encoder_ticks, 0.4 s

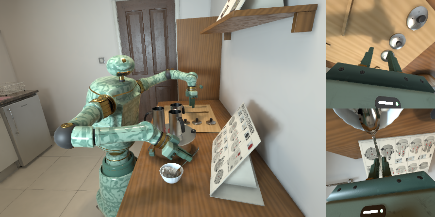R joints 110 81 -102 114 -128 42 22, 599 -375 944, 77 19 -60, -24 97 0, 10. L joints 123 53 -105 100 -112 107 -140, 528 285 949, 0 0 -100, 48 -88 0, 40. Torso joints 217. Base. Camera 694 -1002 1388, -28 90 -33, 96 27 -6
3303,2972,888,3347,588,2525,2301,10,3452,2646,850,3188,772,3267,456,40,217,0,0,2048

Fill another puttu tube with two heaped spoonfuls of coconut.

3349,2864,862,3225,722,2729,2115,0,3454,2647,850,3190,772,3269,456,40,217,0,0,2048
